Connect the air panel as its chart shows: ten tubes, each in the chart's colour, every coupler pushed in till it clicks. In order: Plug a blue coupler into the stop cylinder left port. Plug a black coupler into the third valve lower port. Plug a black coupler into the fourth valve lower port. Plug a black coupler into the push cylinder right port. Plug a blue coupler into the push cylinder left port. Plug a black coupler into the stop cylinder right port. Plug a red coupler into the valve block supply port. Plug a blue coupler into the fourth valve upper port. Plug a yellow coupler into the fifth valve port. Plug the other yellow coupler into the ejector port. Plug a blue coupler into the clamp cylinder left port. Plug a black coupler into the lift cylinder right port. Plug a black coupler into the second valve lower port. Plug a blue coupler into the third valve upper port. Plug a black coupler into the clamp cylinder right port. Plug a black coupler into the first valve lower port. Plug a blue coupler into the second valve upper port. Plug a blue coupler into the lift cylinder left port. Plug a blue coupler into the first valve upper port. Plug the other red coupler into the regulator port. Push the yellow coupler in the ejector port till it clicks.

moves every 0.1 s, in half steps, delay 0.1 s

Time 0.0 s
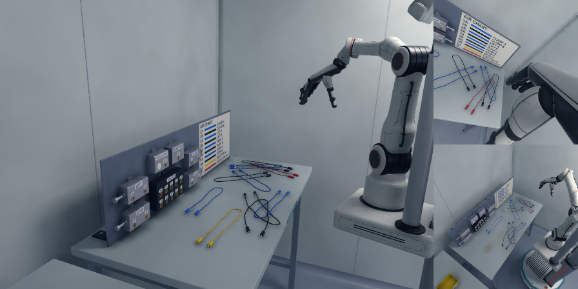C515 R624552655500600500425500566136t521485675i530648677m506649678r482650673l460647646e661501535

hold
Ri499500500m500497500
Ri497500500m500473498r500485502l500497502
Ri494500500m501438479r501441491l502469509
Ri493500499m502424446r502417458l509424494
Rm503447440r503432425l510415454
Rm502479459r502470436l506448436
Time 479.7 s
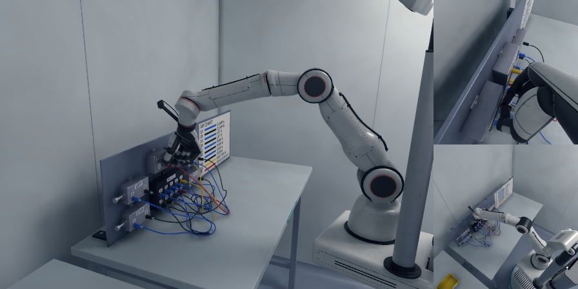C515 R451602559451587490538532587000t524551655i526579657m509564589r486561580l469559573e572519506

hold
hold
R496496501
hold
hold
R495496503
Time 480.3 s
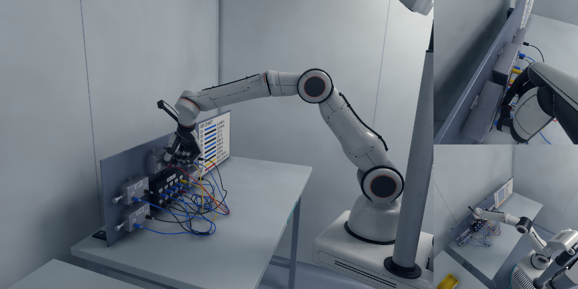C515 R451602559451587490538532587000t524551655i526579657m509564589r486561580l469559572e572519506

hold
hold
R496496501
R494496501
hold
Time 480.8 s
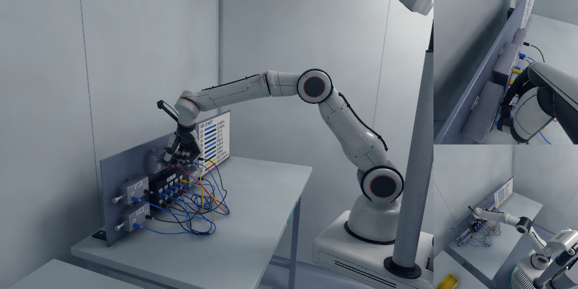C515 R451602559451587490538532587000t523552655i526579657m509564589r486561580l469559572e572519506

hold
R496494501
hold
R493494503
Rt506517491
hold
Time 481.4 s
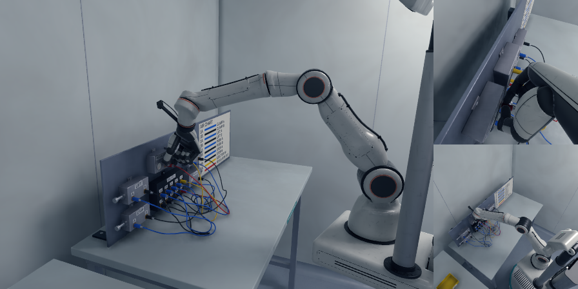C515 R451602559451587490538532587000t523552654i526579657m509564589r486561580l469559572e571519506

hold
R498496502
R502496500t506513494i503486492l500500499
Rt505509496i502490495
R504498501t504507497i501492496
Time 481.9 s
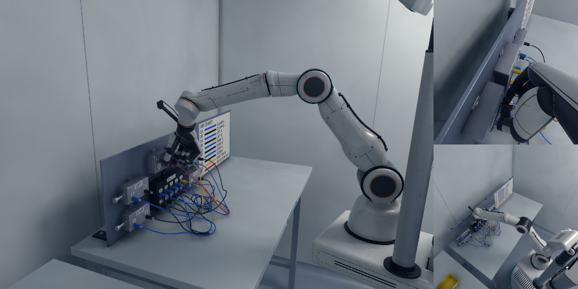C515 R451602559451586490538532587000t524552654i526578657m509564589r486561579l469559572e572519506

R504498501t503505498i501494497
R506498499t502504498i501495497l501500500
R509498497t502503499i501496498m500500501r500500501l501500501
R509498497t501502499i501497499m500499504r500499503l501499503
R511498498t500502499m500499505r500498504l501498504
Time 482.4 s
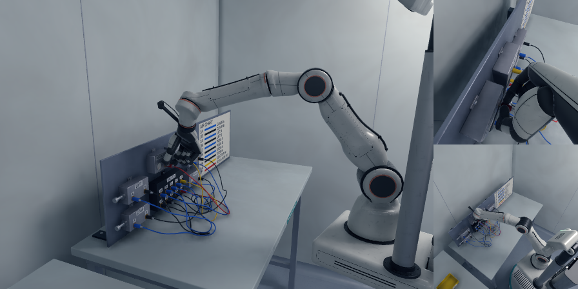C515 R451603559451586490537532587000t526551655i526578657m509564590r486561581l469559573e573518506

R511498498t499502499i500498499m500499506r500498504l501498504
R509496497m500499505r500499504l501499504
R509498497t499502499m500499504r500499504l501499504
R509498497m500500504r500499503
R509498497t499501499m500500503r500499503l501500502
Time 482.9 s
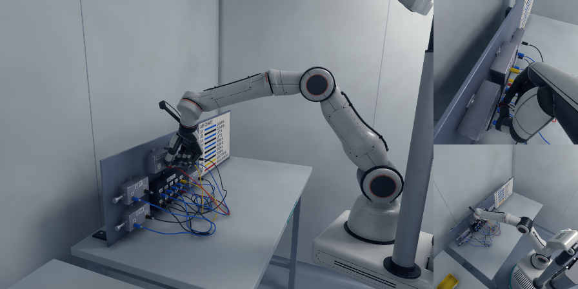C515 R453603558451586490538532587000t525551655i526578657m509562598r486558587l470556579e574517505

Rm500500503l500500502
R504498499i500498499r500500502
hold
Rm500500501
Rl501500501
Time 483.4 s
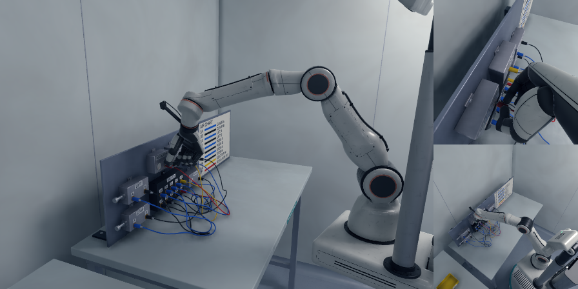C515 R453603558451586490538532587000t525551655i526578657m509561601r486558590l470556582e574517505

Rt500503499i500497499l501500500
Ri501497498m500501498r500500498l501500498
Rt501504498i501496498m500501496r500501496l500501497
R506498499l500501497
R508496499m500500497r499501497l500501498
R511496498t500504498l500500498
R511498496m500500498r500500498
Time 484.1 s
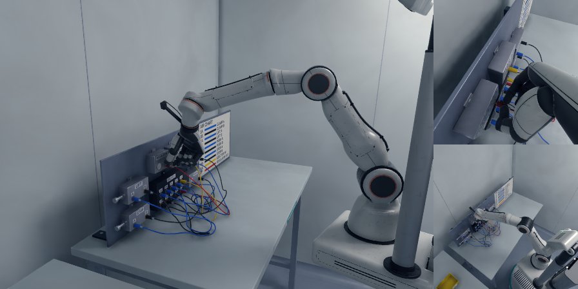C515 R454602558451586490537532587000t526551655i526578657m510562596r486559586l469557578e575516505

R513498494m500500498l501500498
R513496494r500501498
R509496497r500501499
hold
Rl500500501
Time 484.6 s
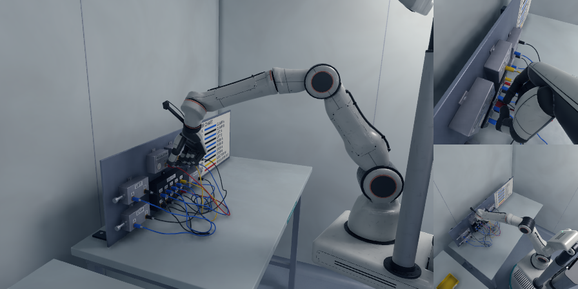C515 R456603557451586490537532587000t525551655i526578657m510562594r486559584l470558576e577515504

hold
R514496498
R536492492500502500500
R548488490504506499500
R548486492508510499500
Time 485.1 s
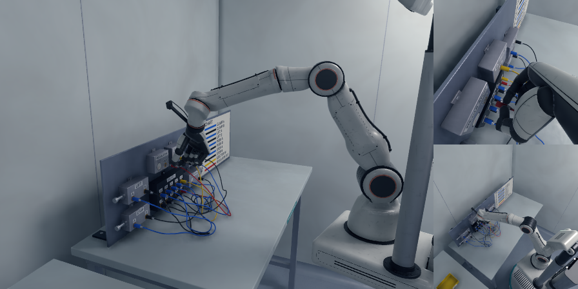C515 R462601556451587492539530587000t525551655i526578657m510562594r486559584l469558577e582512502

R558486496511518498500t500505498l501500499
R581484500511524498500i501495498m500501498r499501498l501501498
R598484507511528498500t501505498i501496498
R602492518511528498500i501495498m500501498
R596502531511528498500t501506497i500495497m500500498r500501498l500500498
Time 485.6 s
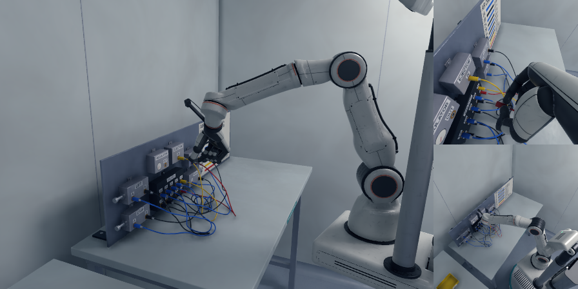C515 R484598558451586511557522579000t525551655i527578657m510564592r486560582l469559575e595505498

R594510545509528497500t501507497i501494497m500500497
R588514556507526497500r500501498l500501498
R582518563507524495500
R578520566507524495500
R575522570505524495500r500500499
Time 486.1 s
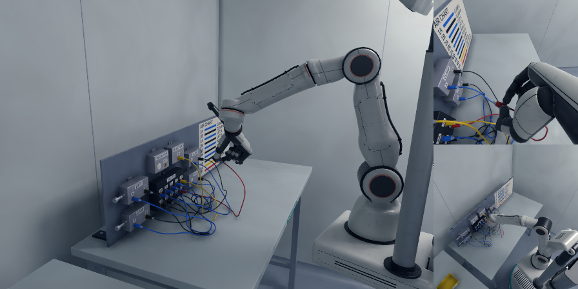C515 R507602574457586527574517565000t526551655i527578657m510563590r486561580l469560572e602503498

R573526571505522493500
R567532570505520493500
R565540570505520493500
R559548567503518492500
R555558568503518492500
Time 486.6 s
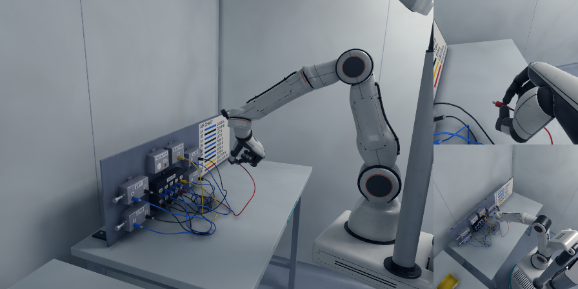C515 R525612593467587537585511551000t526551655i527578657m510563590r486561579l469560572e599505504

R551564568505516495500
R546570565505516495500
R540574560505514493500
R534580552505512493500
R526586547505512495500
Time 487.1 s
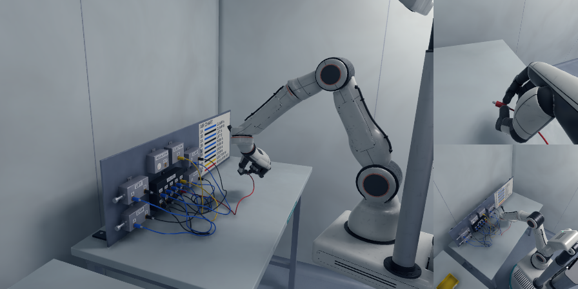C515 R537632610477587543592504540000t526551655i527578657m510563590r486561579l469560572e588513517

R520584538505510495500
R513578529505506495500
R507560517
R504544511502502500500
R503526505
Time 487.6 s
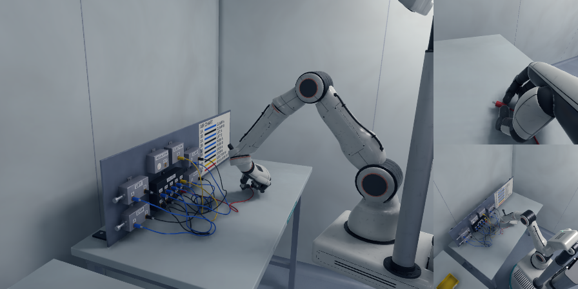C515 R540651618482587547594501535000t526551655i527578657m510563590r486561579l469560572e578523528

R504512501t501506497i500494497
Rt501507497
hold
hold
R502502498t500504499i500497499
R502500498t500499500i500499500
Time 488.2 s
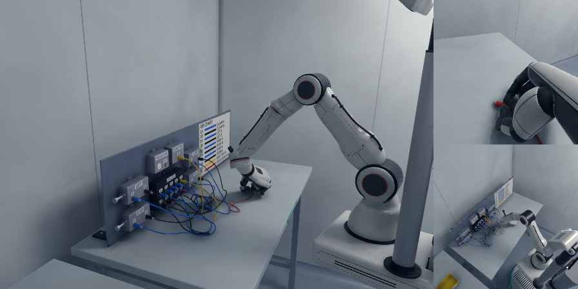C515 R540652618482586547594501535000t526551655i526578657m510563590r486561579l469560572e577523528

Ri500501500
Rt500498500i500502500
Rt500497500i500503500
Rt500497500i500503500
Rt500493500i499509500m500499506r500498505l501498504
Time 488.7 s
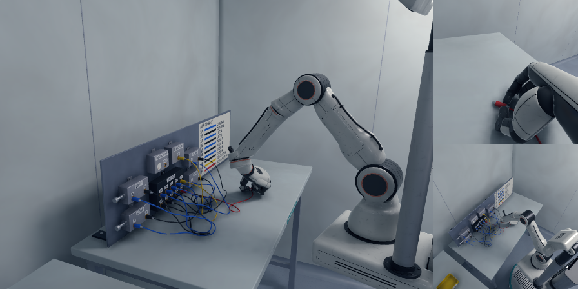C515 R540652618482587547594501535002t526548655i526580657m510563590r486561579l469560572e577524528

Rt499496500m500498510l500498504
Rt499498500m499498510r500496506l501497508
Rt499501500m499500508r500498507l500499505
Rm499501506r500499506l501500504
Rm500500503r500501505l501500502
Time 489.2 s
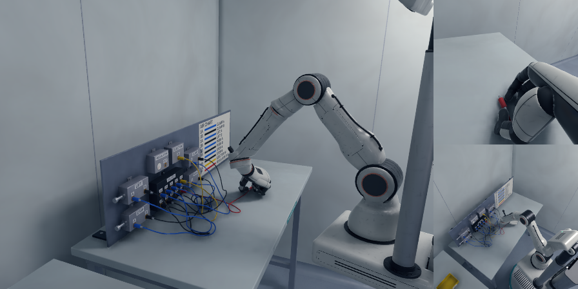C515 R540652618482587547594501535010t525544655i525589657m509561602r486557589l469556580e577523528

Rm500500502r500500503l501500502
Rr500500503l500500502
Rl500500502
R502496500t500499500i500501500
R502490500l501499501
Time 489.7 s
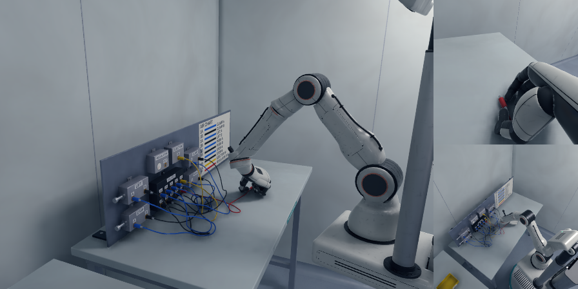C515 R540652618482587547594500535010t525544655i525589657m509561605r486557594l469556584e577523528

R502486500500506500500
R500490498500518500500m500500501
R496496499500528500500
R496498501500538500500
R496498499500544500500
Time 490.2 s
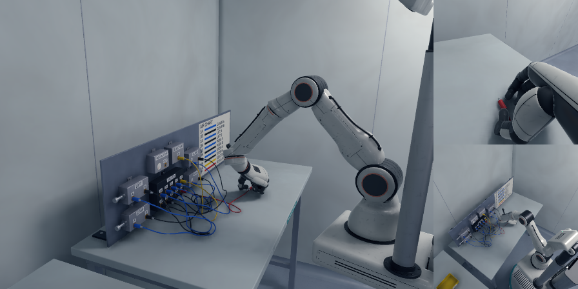C515 R540650618492587549599501516011t525543655i525590657m509561606r486557594l470555584e574527530

R496498499500546500500
R496496499500548500500
R496498501500546500500
R496498501500542500500
R500498502500536500500
